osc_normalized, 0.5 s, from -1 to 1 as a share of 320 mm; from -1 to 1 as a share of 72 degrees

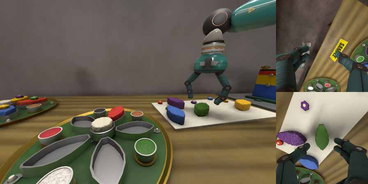R 436 -342 73, 1 1 -100, -84 -54 -1, 64, tips 0 -41 146, 12 40 147, -12 40 146. L 304 442 153, 0 1 -100, 99 17 0, 70, tips 0 44 145, 12 -43 146, -12 -43 147. Base. Camera 187 -25 170, 94 -26 -23, -26 -96 0

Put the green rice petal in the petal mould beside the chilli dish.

[0.005, -0.009, -0.016, 0.000, 0.000, 0.000, 0.00, 0.000, 0.008, 0.000, 0.000, -0.008, 0.000, 0.000, -0.008, 0.000, 0.000, 0.000, 0.000, 0.000, 0.000, 0.000, -0.11, 0.000, 0.000, 0.000, 0.000, 0.000, 0.000, 0.000, 0.000, 0.000, 0.000, 0.000, 0.000]
